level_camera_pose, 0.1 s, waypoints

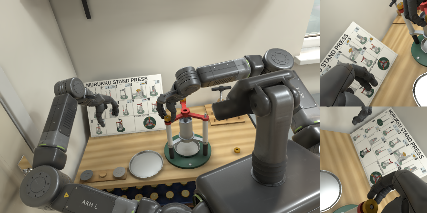R -29 545 692, 1 100 -1, -68 1 73, 30, tips 14 25 124, 23 70 125, 6 69 126, -9 40 58, -22 40 53. L -266 522 690, 0 100 0, -48 0 -88, 59, tips 15 -10 124, 24 -84 125, 7 -84 125, -10 -41 66, -21 -39 60. Base. Camera 794, -6 58 82, 99 11 0
R493636423501600499432501573030t500500500i500500500m500500500r500500500l500500500 L434631422500600500452500412059t500500500i500500500m500500500r500500500l500500500 B500500500

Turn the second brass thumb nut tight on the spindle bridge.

R492636423500600500414500551030t500499500r500500502l500500502 L433631423500600500452500412059
